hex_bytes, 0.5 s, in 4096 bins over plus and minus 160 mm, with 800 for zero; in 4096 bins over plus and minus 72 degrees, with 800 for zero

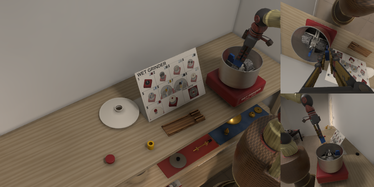R 529 1016 1229, -8 98 20, -54 12 -84, 13. Base. Camera 1360, 0 73 69, 100 1 0

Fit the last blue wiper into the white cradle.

A904D2B0077F901A41FFF800800800
